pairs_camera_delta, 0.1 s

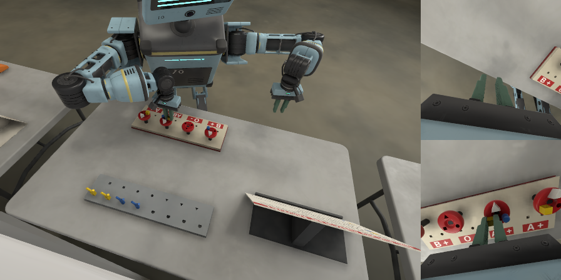R -190 -106 953, -5 62 78, -96 -25 13, 13. L 297 -134 896, -5 62 79, -100 -6 -2, 21. Base. Camera 788, 6 -62 -79

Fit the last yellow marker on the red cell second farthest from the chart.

R: position x=+0 y=+0 z=+0 grip=+15 | L: position x=+0 y=+0 z=+0 | base forward=+0 left=+0 turn_left=+0.0
